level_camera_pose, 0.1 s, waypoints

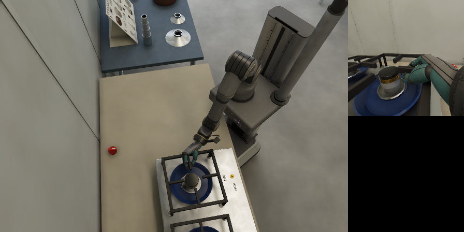R 53 1036 329, 2 53 -85, -95 -25 -17, 0, tips 12 44 100, 15 48 104, 4 34 101. Base. Camera 1181, -2 87 49, 100 2 0
R513759332502553415405475483000t500500500i500500500m500500500 B500500500

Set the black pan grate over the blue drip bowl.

R513757333502551414404478485001t505519489i502483492m501497498
